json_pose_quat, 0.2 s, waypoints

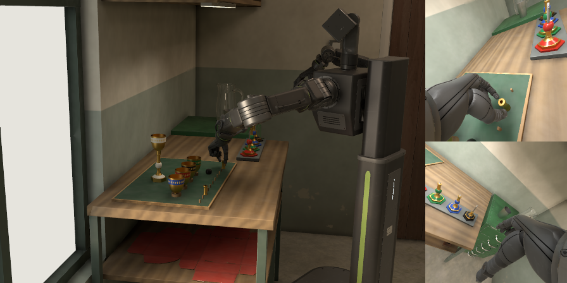R 441 -339 1030, 0 0 -100, 97 26 0, 81, tips 13 -10 103, 18 89 104, 3 90 105, -11 90 102, -24 88 86. L 431 293 807, -5 -20 -98, -97 23 0, 13, tips 13 -21 105, 13 -57 105, 5 -36 62, -8 -34 56, -18 -33 51. Base. Camera -925 1950 1394, 63 -74 -23, -76 -65 1
{"right": {"position": [0.441, -0.339, 1.030], "rotation": [0.001, -0.609, -0.793, 0.000], "gripper": 0.081, "thumb": [0.013, -0.010, 0.103], "index": [0.018, 0.089, 0.104], "middle": [0.003, 0.090, 0.105], "ring": [-0.011, 0.090, 0.102], "little": [-0.024, 0.088, 0.086]}, "left": {"position": [0.431, 0.293, 0.807], "rotation": [0.081, 0.618, -0.779, 0.065], "gripper": 0.013, "thumb": [0.013, -0.021, 0.105], "index": [0.013, -0.057, 0.105], "middle": [0.005, -0.036, 0.062], "ring": [-0.008, -0.034, 0.056], "little": [-0.018, -0.033, 0.051]}, "base": [0.000, 0.000, 0.000]}

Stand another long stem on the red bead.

{"left": {"position": [0.429, 0.288, 0.790], "gripper": 0.005, "thumb": [0.013, -0.029, 0.103], "index": [0.013, -0.053, 0.104], "middle": [0.006, -0.036, 0.062], "ring": [-0.008, -0.034, 0.055], "little": [-0.018, -0.033, 0.049]}}
